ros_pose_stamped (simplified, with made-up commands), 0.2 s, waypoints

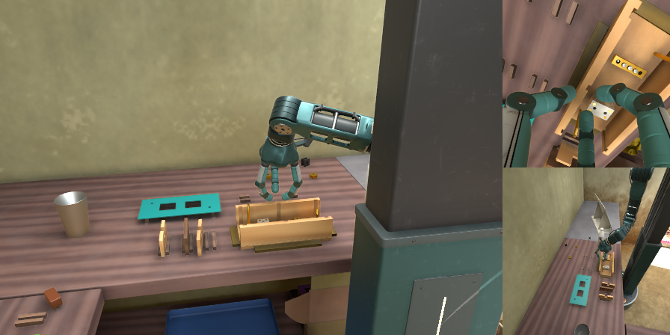R 237 194 91, 8 3 -100, -100 4 -8, 28, tips 0 -23 152, 19 11 152, -20 11 152. Base. Camera -621 358 534, 91 -11 -39, -13 -99 -3
pose: {position: {x: 0.2373, y: 0.1945, z: 0.0914}, orientation: {x: -0.693, y: 0.720, z: -0.017, w: 0.042}}
gripper: {position: 0.0283}
thumb: {thumb_x: 0.0000, thumb_y: -0.0226, thumb_z: 0.1521}
index: {index_x: 0.0191, index_y: 0.0110, index_z: 0.1519}
middle: {middle_x: -0.0196, middle_y: 0.0113, middle_z: 0.1520}
base: {forward: 0.0000, left: 0.0000, turn_left: 0.000}

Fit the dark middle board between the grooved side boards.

pose: {position: {x: 0.2357, y: 0.2032, z: 0.1284}, orientation: {x: -0.613, y: 0.781, z: 0.020, w: 0.118}}
gripper: {position: 0.0224}
thumb: {thumb_x: 0.0000, thumb_y: -0.0188, thumb_z: 0.1507}
index: {index_x: 0.0148, index_y: 0.0092, index_z: 0.1500}
middle: {middle_x: -0.0153, middle_y: 0.0084, middle_z: 0.1501}
base: {forward: 0.0001, left: 0.0000, turn_left: 0.000}
